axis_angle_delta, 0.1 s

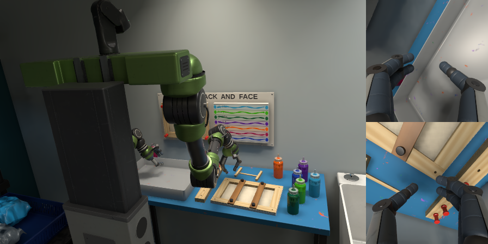R 627 -212 70, 1 6 -100, -58 81 4, 32, tips 0 -25 145, 12 24 146, -12 24 146. L 641 222 87, 72 -26 -64, -68 -44 -59, 46, tips 0 32 145, 12 -31 147, -12 -31 147. Base. Camera -713 -571 805, 87 40 -30, 39 -92 -10

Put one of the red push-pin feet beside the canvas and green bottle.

right position: 6.1 5.5 1.5; rotation: 0.82 -0.27 -0.51 5.9; gripper: 1.9; thumb: 0.0 1.0 -0.3; index: 0.0 -0.8 -0.2; middle: 0.0 -0.8 -0.2
left position: 0.0 0.1 -0.1; rotation: -0.97 0.21 -0.16 0.1; gripper: 4.6; thumb: 0.0 0.0 0.0; index: 0.0 0.0 -0.1; middle: 0.0 0.0 -0.1
base: 0.0 0.0 0.0
